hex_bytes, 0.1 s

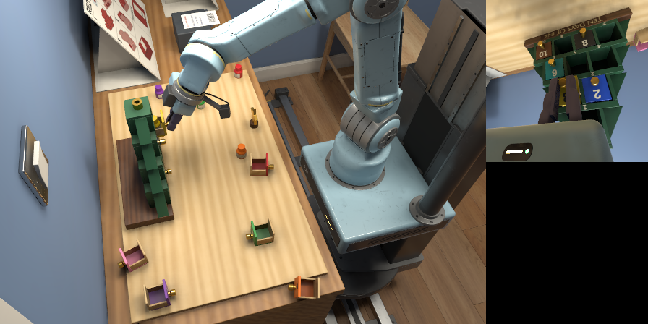R -158 701 645, -45 89 -10, 21 -1 -98, 11. Camera 1678, 0 79 61, 100 0 0

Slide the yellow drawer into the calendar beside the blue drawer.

7E17FE810800800800FFF
